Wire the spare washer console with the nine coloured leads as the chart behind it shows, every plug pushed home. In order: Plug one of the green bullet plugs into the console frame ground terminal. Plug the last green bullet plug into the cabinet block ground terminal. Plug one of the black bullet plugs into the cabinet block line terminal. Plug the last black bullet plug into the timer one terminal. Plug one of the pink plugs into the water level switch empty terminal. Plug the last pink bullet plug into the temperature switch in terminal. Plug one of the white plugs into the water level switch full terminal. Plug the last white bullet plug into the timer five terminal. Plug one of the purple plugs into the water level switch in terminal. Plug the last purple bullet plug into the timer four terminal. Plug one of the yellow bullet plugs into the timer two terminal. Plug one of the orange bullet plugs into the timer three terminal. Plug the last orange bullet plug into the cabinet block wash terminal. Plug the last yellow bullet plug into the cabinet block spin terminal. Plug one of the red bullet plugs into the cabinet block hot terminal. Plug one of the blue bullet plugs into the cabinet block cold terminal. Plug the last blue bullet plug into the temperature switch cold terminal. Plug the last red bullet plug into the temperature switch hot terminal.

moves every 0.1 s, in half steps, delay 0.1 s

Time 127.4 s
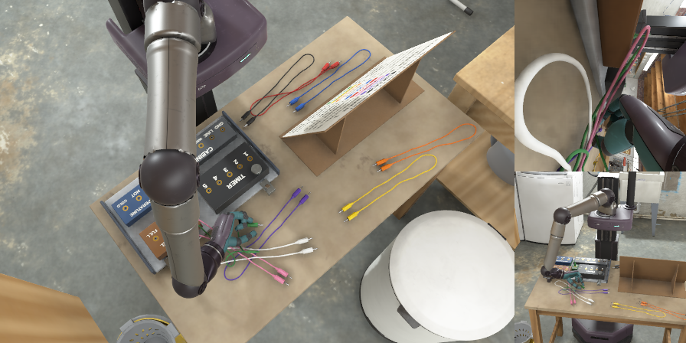C567 R480785333579557524475494597010t515529625i515565625m506543574r490540566l479539559e454672325

R500510503499500502500t502500500
R500508503t504500500
Rt503506500i500497501
hold
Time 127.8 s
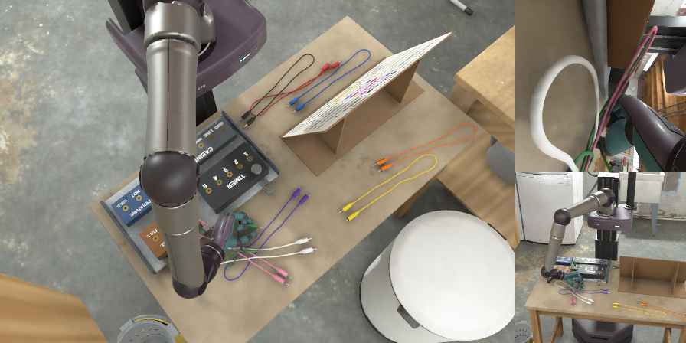C567 R480787333579557523475495597010t512529624i515565625m506543574r490540566l479539559e454674325

Ri500495500
Rt503506500i501492500
Rt503506500
Rt503506500i502491499
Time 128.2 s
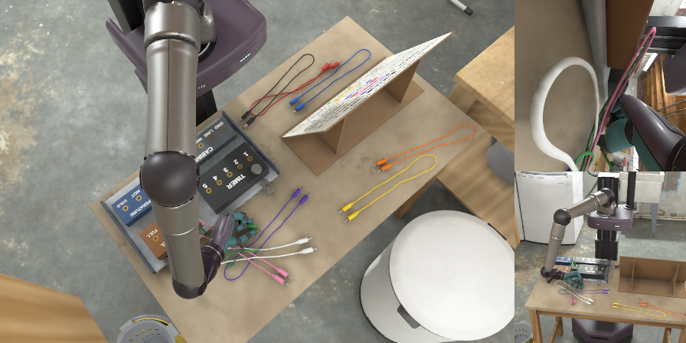C567 R480786333579557524475494597005t512534625i515563626m506543574r490540566l479539559e454674325

Rt503505499i502491498
Rt503509497i502486496m500500498r500500498l500501499
Rt503511496i503483495m500500497r500500497l501500497
Rt503510497m500500497l501501497
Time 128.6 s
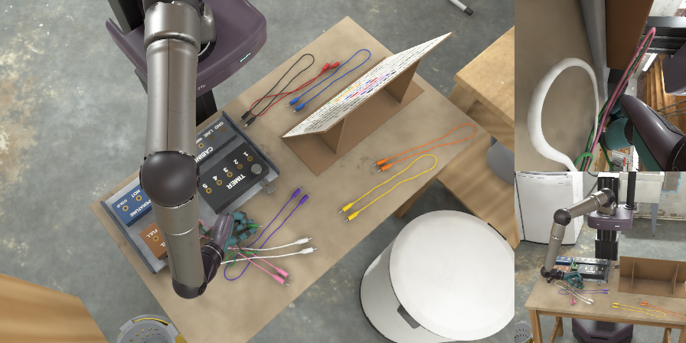C567 R480786334579557524475494597000t513537625i515561627m506543574r490540566l479539559e454674325

Rm500500497r500500497
Rm500500497r500500497l501500498
Rm500500497l500500498
Rm500500497r500500497l500500498
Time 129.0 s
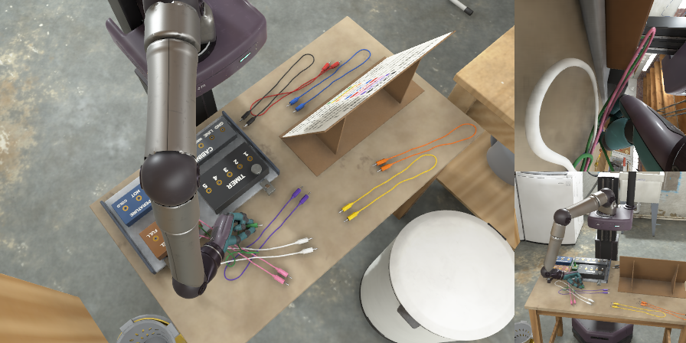C567 R479786334579557524475493597000t513538624i515561627m506544569r490540562l479540556e454674325

hold
Rm500500497r500501497l500501498
R503506500t503511497i503483495m500500497l500501498
R502490501t503513496i503481494m500500497r500501498l500501498
